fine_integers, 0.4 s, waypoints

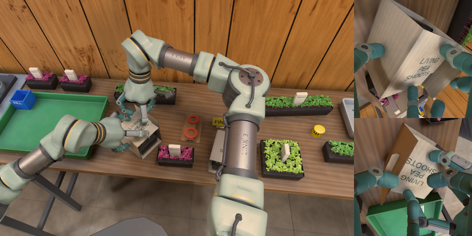R 521 -205 132, -10 21 -97, -41 88 24, 42, tips 0 -29 133, 25 14 133, -25 15 133. L 502 -166 89, 27 -58 -77, 95 2 32, 83, tips 0 49 147, 44 -25 146, -42 -25 147. Base. Camera 43 -161 759, 55 -19 -82, -40 -91 -5
52085,-20496,13214,6584,-29981,-3580,4181,0,-2915,13266,2504,1419,13271,-2476,1467,13273,50196,-16604,8883,18144,16657,-2755,8316,0,4883,14696,4435,-2531,14615,-4215,-2471,14655,0,0,0

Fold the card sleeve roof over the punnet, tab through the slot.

52134,-20556,14927,6581,-29926,-3668,4376,0,-3172,13455,2505,1405,13243,-2561,1410,13295,49589,-15138,10922,18149,16606,-2704,7279,0,4880,14701,3427,-2027,14617,-3635,-2557,14623,-4,-12,1
